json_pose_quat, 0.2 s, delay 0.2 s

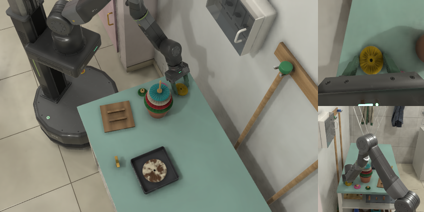R 668 23 16, 41 -19 -89, -43 -90 0, 62. Base. Camera 887 -887 1454, -17 47 -87, 91 42 5
{"arm": {"position": [0.668, 0.023, 0.016], "rotation": [0.050, 0.948, -0.215, 0.228], "gripper": 0.062}, "base": [0.000, 0.000, 0.000]}

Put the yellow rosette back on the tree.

{"arm": {"position": [0.668, 0.022, 0.033], "rotation": [0.054, 0.946, -0.227, 0.227], "gripper": 0.060}}
